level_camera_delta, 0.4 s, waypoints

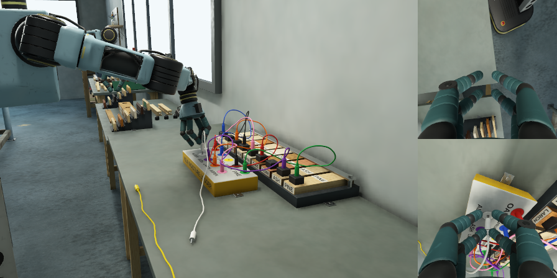R -43 330 1161, 20 95 -24, 77 0 64, 14, tips 19 -15 131, 19 15 131, -19 10 130, -19 -9 130. L -410 192 1514, 2 100 -9, -98 0 -19, 14, tips 19 15 131, 19 -15 131, -19 -15 131, -19 15 131. Base. Camera 419, 0 27 96, 100 2 0

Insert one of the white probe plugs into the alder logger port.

R500503500500500500501t500500501i500500500m497491496r499508496 L500500500500500500499t500500500i500499500m500500500r500501500 B500500500
